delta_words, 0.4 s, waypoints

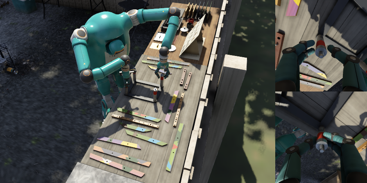R -122 1304 1459, -3 100 -1, 28 0 -96, 13, tips 0 -17 145, 12 13 146, -12 15 146. L 163 1299 1543, -3 100 -3, -99 -3 -15, 31, tips 0 25 146, 12 -24 147, -12 -24 147. Base. Camera 2134, -2 69 73, 100 2 0

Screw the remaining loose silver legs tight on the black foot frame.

R up 1 near 1 tipaway 0 close 13t500531483i500479490m500476488 L right 0 ccw 1 close 13t500491500i500509500m500509500 B500500500
